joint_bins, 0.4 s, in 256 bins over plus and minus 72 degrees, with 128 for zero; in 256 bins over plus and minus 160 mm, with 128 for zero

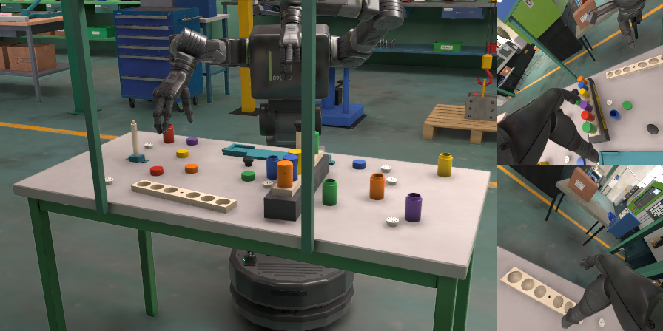R joints 108 22 -90 42 67 -75 48, 737 -276 216, 0 0 -100, 90 -44 0, 96, tips 15 -12 123, 23 106 124, 6 106 125, -10 40 66, -21 39 59. L joints 128 19 -91 94 84 -88 76, 505 7 306, 0 0 -100, -100 0 0, 96, tips 15 12 123, 23 -106 124, 6 -106 125, -10 -40 66, -22 -39 60. Torso joints 219. Base. Camera 2219 76 632, -94 -10 -34, -10 99 -3

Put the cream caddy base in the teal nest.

126 129 128 131 127 129 130 211 128 138 129 128 115 129 128 118 128 128 128 128 128 128 128 127 134 128 132 127 129 127 211 128 118 129 129 141 129 128 138 128 128 128 128 128 128 128 128 128 128 128
